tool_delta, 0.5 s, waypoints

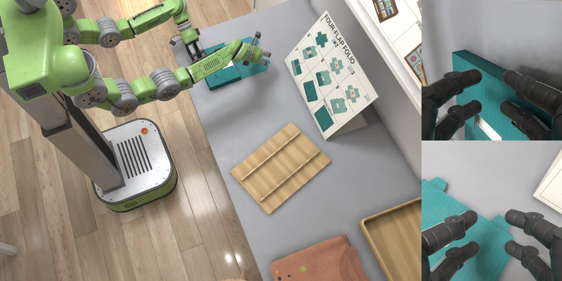R 120 1467 1043, 42 78 45, 81 -10 -58, 27, tips 19 -21 147, 18 21 146, -18 21 147, -18 -21 146. L -148 1485 1038, 35 69 -64, -30 73 62, 20, tips 18 18 146, 18 -18 147, -18 -18 146, -18 17 147. Base. Camera 1538, -6 91 40, 100 7 0

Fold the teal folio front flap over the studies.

R517521530467510553501t500501499i500500500m500500500r500500500 L502507505501502498501t500500500i500500499m500500500r500525502 B500500500
